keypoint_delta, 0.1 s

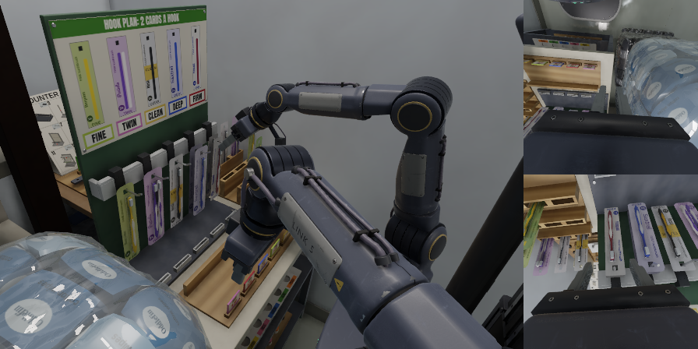R -57 430 843, -59 74 32, -50 -2 -87, 69. L 1 438 378, -18 98 10, -50 0 -86, 17. Base. Camera 721, 4 54 84, 100 -8 0

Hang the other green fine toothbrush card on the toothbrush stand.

R524485533504501505499501497 L500500500 B500500500
